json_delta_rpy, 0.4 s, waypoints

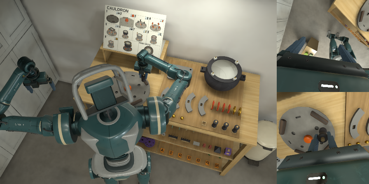R 517 -201 135, -1 0 -100, -39 -92 0, 29. L 299 364 403, 0 0 -100, 0 -100 0, 110. Base. Camera -483 -111 1469, 55 -3 -84, -10 -99 -4

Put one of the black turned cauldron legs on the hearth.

{"right": {"position": {"x": 10.7, "y": 32.0, "z": -35.2}, "rotation": {"roll": 0.1, "pitch": -0.3, "yaw": 0.0}, "grip": 0.00}, "left": {"position": {"x": -0.1, "y": 0.0, "z": -0.1}}}
